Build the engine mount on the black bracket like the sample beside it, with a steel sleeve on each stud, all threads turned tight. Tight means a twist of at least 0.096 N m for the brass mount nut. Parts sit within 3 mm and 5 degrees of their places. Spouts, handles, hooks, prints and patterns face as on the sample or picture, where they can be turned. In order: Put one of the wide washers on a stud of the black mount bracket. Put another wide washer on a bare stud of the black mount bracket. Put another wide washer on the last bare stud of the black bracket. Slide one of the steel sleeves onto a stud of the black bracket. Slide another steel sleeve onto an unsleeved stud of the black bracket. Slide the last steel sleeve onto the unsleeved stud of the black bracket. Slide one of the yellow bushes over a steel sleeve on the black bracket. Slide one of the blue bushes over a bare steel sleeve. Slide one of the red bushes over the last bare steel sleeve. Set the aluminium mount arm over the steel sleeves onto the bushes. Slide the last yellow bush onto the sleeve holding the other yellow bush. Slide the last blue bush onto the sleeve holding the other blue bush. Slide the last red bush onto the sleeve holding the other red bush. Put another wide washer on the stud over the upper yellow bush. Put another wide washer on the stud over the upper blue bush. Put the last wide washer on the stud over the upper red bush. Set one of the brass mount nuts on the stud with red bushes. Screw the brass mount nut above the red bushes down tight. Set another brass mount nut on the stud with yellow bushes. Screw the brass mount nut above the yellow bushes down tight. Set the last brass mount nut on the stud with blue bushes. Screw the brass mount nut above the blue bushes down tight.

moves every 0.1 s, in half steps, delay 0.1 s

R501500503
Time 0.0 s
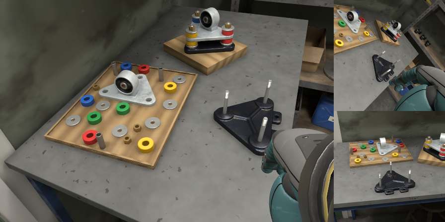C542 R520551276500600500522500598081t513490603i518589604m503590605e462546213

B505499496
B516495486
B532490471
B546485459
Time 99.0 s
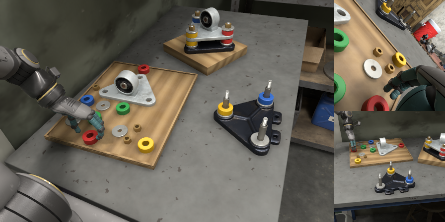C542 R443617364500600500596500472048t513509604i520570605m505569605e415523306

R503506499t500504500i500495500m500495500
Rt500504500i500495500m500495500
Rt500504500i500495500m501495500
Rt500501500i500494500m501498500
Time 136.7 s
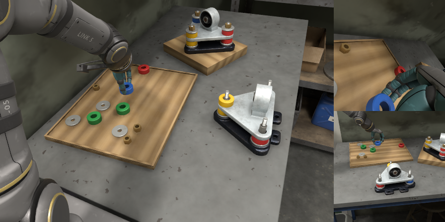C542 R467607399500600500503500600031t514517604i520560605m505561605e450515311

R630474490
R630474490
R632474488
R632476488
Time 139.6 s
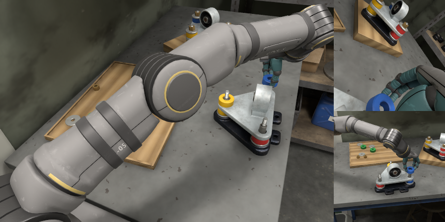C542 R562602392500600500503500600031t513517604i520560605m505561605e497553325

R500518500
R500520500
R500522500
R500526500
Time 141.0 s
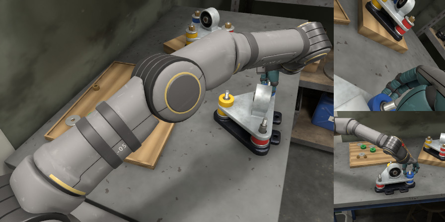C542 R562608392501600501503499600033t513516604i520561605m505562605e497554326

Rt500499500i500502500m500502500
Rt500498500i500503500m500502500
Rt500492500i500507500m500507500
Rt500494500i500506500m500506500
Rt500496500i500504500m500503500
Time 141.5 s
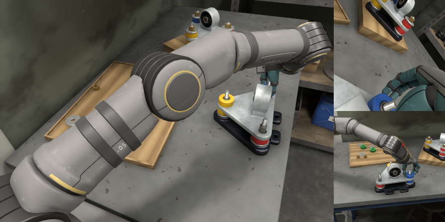C542 R562608392501600501503499600040t513513604i520565606m505566605e497553326

Rt500501500i500501500
R500494500t500499500i500502500m500502500
R500486500m500502500e497502505
R499470502
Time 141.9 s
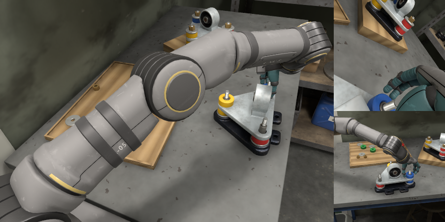C542 R562608392501600501503499600048t513509604i520570606m505570605e497553326

R495452504
R483434510500498500500
R466426518
R439440533500494500500
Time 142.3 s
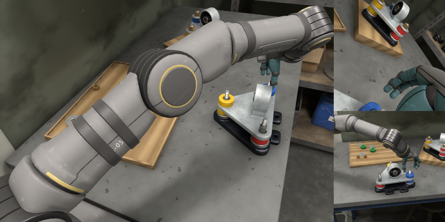C542 R560600393501600501502499600050t513508604i520571606m505571605e496552326

R411470549500492500500
R393500561500490500500
R386518565499490502500
R386526565499490502500
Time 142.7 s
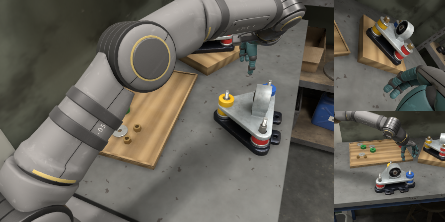C542 R545595401501600501498499600050t513508604i520571606m505571605e487543328

R385528562499490502500
R385528562500490500500e441482523
R385526562500490500500e443488524
R387526563500492500500
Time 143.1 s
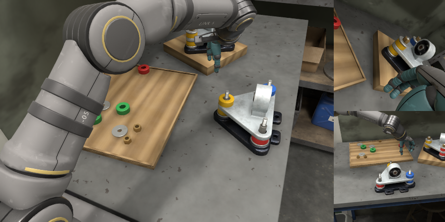C542 R525600412500600500492500600051t513508604i520571606m505571605e477538332

R387526563500492500500
R387528563500490500500
R386528565500490500500
R386528565500490500500
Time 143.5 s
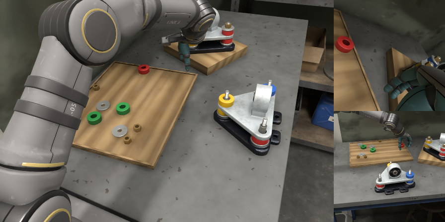C542 R505604423500600500486500599051t513508604i520571606m505571605e468537336

R387526563500490500500
R391526561500490500500
R398524557499490502500
R414524548
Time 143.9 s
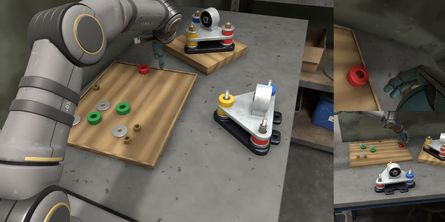C542 R485609434501600500480500598051t513508604i520571606m505571605e461541341

R431524538502494501500
R453524526
R472522517
R487516508
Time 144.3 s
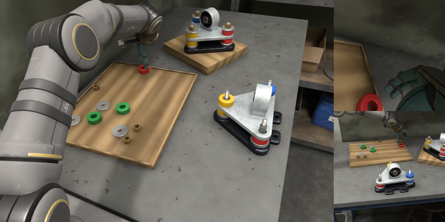C542 R473614441500600500477500597051t513508604i520571606m505571605e457546344

R496510502
hold
hold
hold
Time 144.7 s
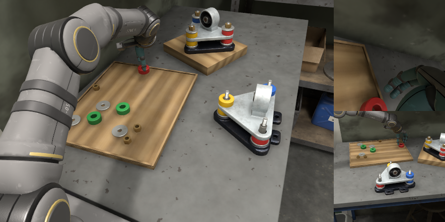C542 R472616442500600500477500597051t513508604i520571606m505571605e456548345

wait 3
R503496499
hold
hold
R501500498
hold
Rt500501500m500499500
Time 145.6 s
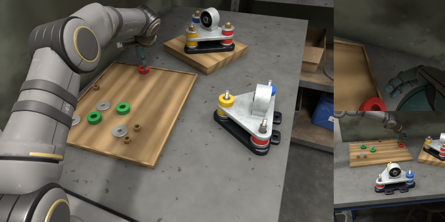C542 R472615442500600500477500597051t513508604i520571606m505571605e456548345

R501506498t500506500i500496500m500495500
R501520498
R501526498i500496500m500495500
R500520500t500504500i500495500m500495500
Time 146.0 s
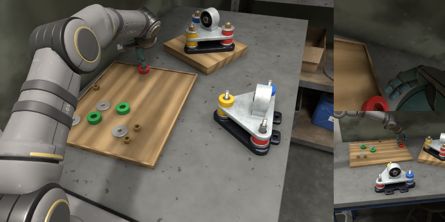C542 R472617441500600500477500597042t513512604i520568606m505567605e456548345

Rt500504500i500495500m500495500
Rt500504500i500495500m500495500
Rt500501500i500494500m500498500
Ri500498500
Rt501515497i499493498m500494498
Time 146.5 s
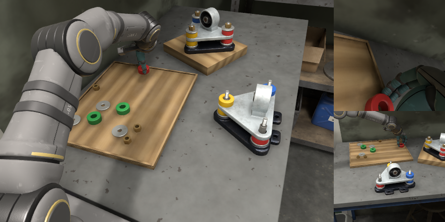C542 R472619442500600500477500597035t513515605i520562606m505562605e456549346

Rt502528492i498488497m499488496
Rt503535487i498483495m499484494
hold
R501494498t504534488i498481495m500483494
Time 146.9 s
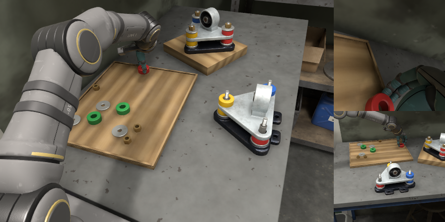C542 R472619442500600500477500597032t513517604i520562605m505561605e456549346

R502486497
R508474491500498500500e495488497
R516462484500496500500
R532458466500494500500
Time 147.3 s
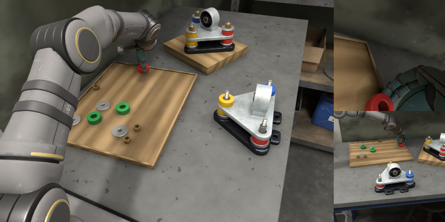C542 R472617441500600500477500597031t513517604i520561605m505561605e456548345

R549462446499490502500
R567466427500488500500
R577468415500486500500
R584468409500484500500
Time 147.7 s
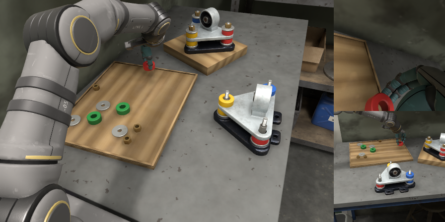C542 R479611433500600500472500596031t513517604i520561605m505561605e459541341

R587468407497482501500
R587468404497482501500
R587468404498484499500
R587466404500484500500e530476463
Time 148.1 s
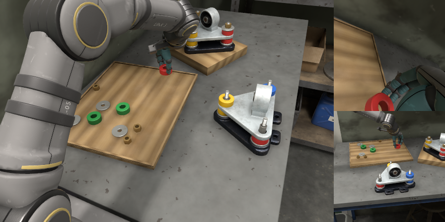C542 R494605417500600500462500593031t513517604i520561605m505561605e466533333

R586466406500484500500
R586468406499484502500
R586468406499484502500
R587468404497482501500
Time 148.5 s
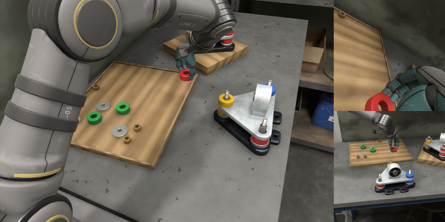C542 R509600401500600501453499588031t513517604i520561605m505561605e472529326

R589468405498482499500
R586468406498484499500
R586468406500484500500
R585468408500484500500
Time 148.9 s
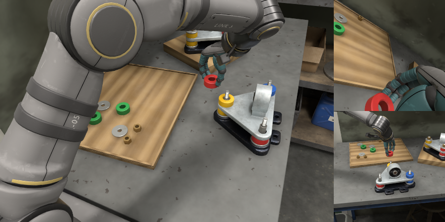C542 R524594384500600500444500583031t513517604i520561605m505561605e479529321

R586470406500482500500
R582482411500484500500
R576500416499486502500
R563518432499488502500
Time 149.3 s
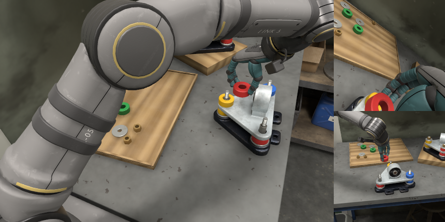C542 R539589368500600500436500577031t513517604i520561605m505561605e488533317

R548532448498490499500
R530534467
R515530481
R508520491
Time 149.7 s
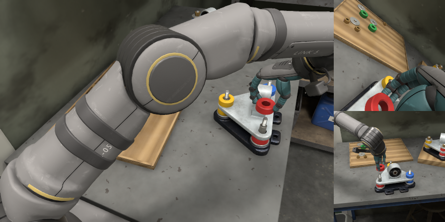C542 R549593358500600500431500573031t513517604i520561605m505561605e496539314

hold
hold
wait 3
R499500502
hold
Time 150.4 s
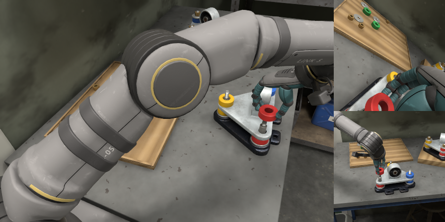C542 R550596357500600500431500573031t513517604i520561605m505561605e497540314

R498500503
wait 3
R500500500
R498504499e499502509
R497510501
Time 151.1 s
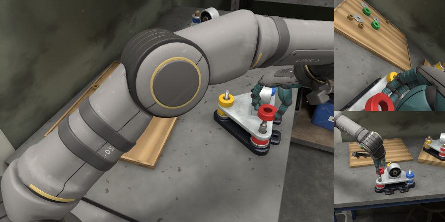C542 R550596357500600500431500573031t513517604i520561605m505561605e496540314

R497524501
R499534502
R500534500
R500528500
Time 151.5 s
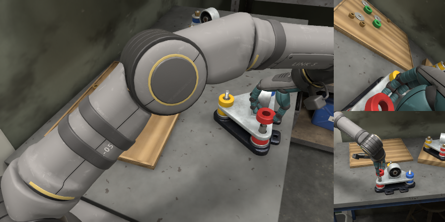C542 R549600357500600500432500573031t513517604i520561605m505561605e496541316

R500520500
R500518500
R500520500
R500524500
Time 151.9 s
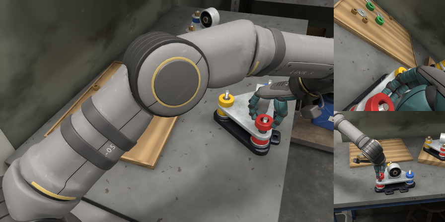C542 R549604357500600500431500573031t513517604i520561605m505560605e497542316

R500526500t504534486
R501526503
R501522503
R501518503
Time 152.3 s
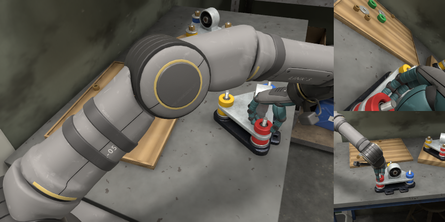C542 R549608357501600500431501573031t513517604i520561605m505560605e497543316

R499514502
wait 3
R502506501t502518496i499491498m500492498
R501500503500500500500t500501500i500500501m500499500
R501498503t500499500i500501500m500501500
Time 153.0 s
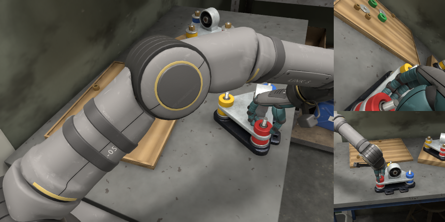C542 R549608357501600500431500573032t513517604i520561605m505560605e497543316

Rt500499500i500502500m500502500
R500500500t500499500i500502500m500502500
Rt500498500i500503500m500503500
Rt500493500i500507500m500507500
Rt500494500i500505500m500506500
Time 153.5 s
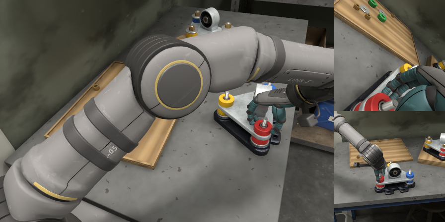C542 R549608357501600500431500573038t513513604i520564606m505563605e497543316

Rt500497500
R500498500
R500492500t500501500
R499480502
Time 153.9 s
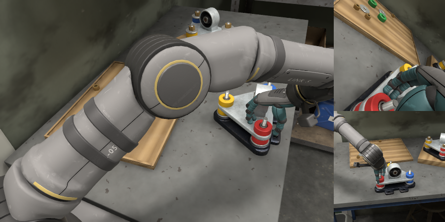C542 R549608357501600500431500573048t513508604i520569606m505569605e497543316

R493462503
R486448507499500502500
R468450512497502505500
R453462519495504507500
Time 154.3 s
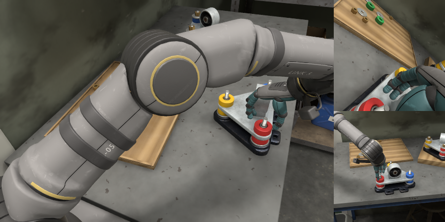C542 R548603357501600500431500573047t513509604i520569606m505569605e496541316

R450476519495504507500
R459484518
R476490510
hold
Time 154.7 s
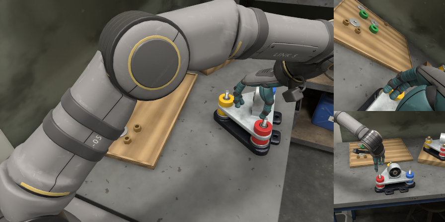C542 R540597360497600498433500574047t513509604i520569606m505569605e490535316

hold
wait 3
Ri500501500
Rt499496501i498506501m499491497
Rt500489501i496513500m499478486
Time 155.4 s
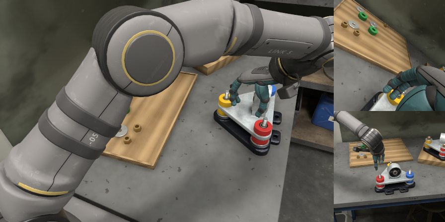C542 R539597361497600498433500574047t513509604i520569606m505569605e489534316

Rt500484500i495517499m499471470
Rt500484498i494514497m501477462
hold
hold
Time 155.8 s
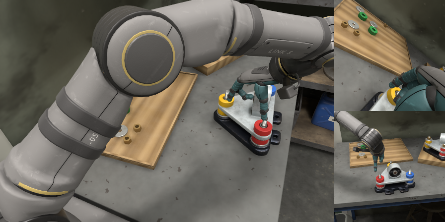C542 R539597361497600498433500574057t513493604i515587605m505538572e489534316

Rm500499495
Ri500501500
hold
R497498501t500503501i500493500
R493494503t500508501i499484493
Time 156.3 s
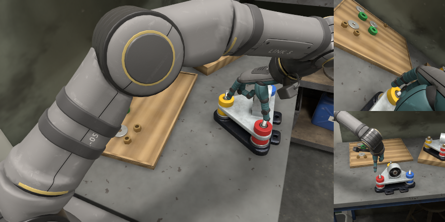C542 R539597361497600498433500574061t512489603i513589604m505537563e489534316

R483490508497502501500t500511497i499484490
R467494514496504502500t500511493i500489488
R447500522495504504500t500511488i500497494
R426510530495506507500t501510493i501498499
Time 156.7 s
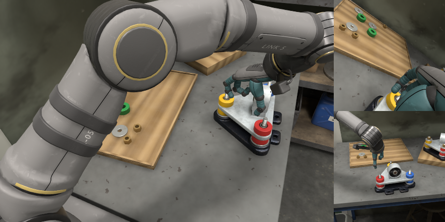C542 R535596362497600496434500575039t513502600i512570594m505536563e487532316

R408518536494506508500t500499499i500500499e450470510
R394524542492508512500t500502497
R385526545492508512500t500506499i501494499m500500499
R381526547492508512500t500499499i500500499
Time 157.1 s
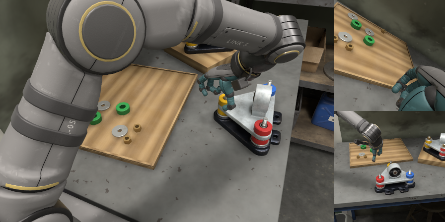C542 R519599368491599493437500578034t513507595i513570592m505536563e479527317

R378528548492508512500t500501497m501500500
R378528548491508513500m500500501
R378528548491508513500
R378528548492508512500
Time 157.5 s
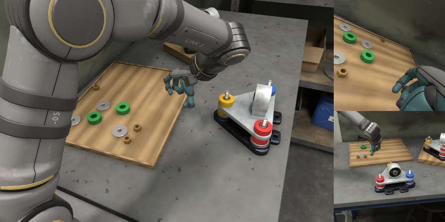C542 R497604376484598488441500581032t513509592i513570592m505536562e471523318

R378528548492508512500
R378528548492508512500
R381528547492510512500
R381528547494510513500e468504522
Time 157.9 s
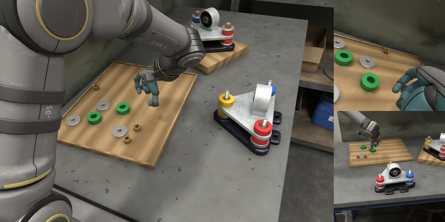C542 R476609385476596484445500584032t513509591i513570592m505537563e465522319

R382526545494510513500
R389526543494508513500
R401524539495506511500
R420526533496506509500
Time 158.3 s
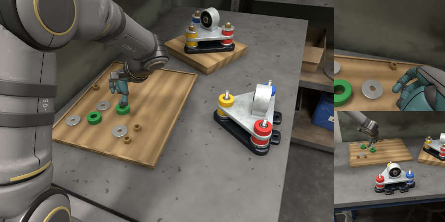C542 R455614392469593481450501586032t513509591i513570592m505537563e460523323

R438524523497504508500
R461524515
R480520508501502503500
hold
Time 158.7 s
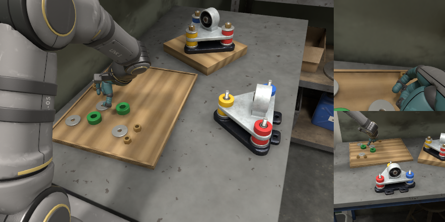C542 R444618396465591480452500588032t513509591i513570592m505537563e458525327

R500504500
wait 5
R503500499
hold
hold
hold
R503514499
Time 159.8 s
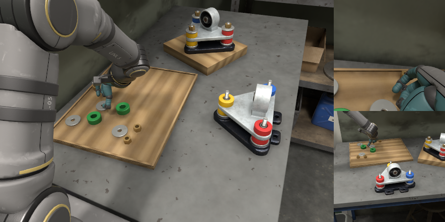C542 R444619396464591481452500588032t513509591i513570592m505537563e458526328

R503528499
R503530499
R500518500
hold
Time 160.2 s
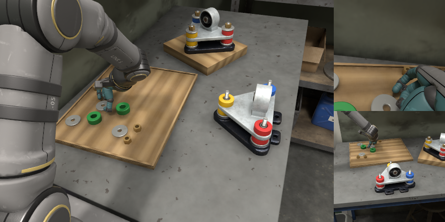C542 R444623396464591481452500588032t513509591i513570592m505537563e459528330

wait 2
Rt500502499i500497500
Rt500504499i500495500
hold
Rt501505500i501495500
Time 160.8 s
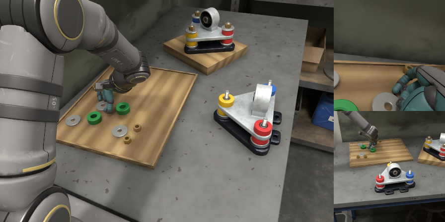C542 R444624396464591481452500588029t513511591i513568592m505537563e459528330

Rt501504500i501495500
Rt500501500i500497500
R500502500t499501500i500497499m500500499
Rt499503499i500496498m500500497
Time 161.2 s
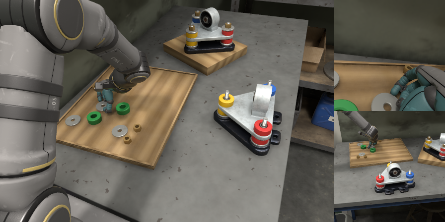C542 R444624396464591481452500588025t514513591i513564592m505537563e459528330

R500504500
Rt500504499m500500497
Ri501495499m500500497
R500504500t500505500i501494499
hold
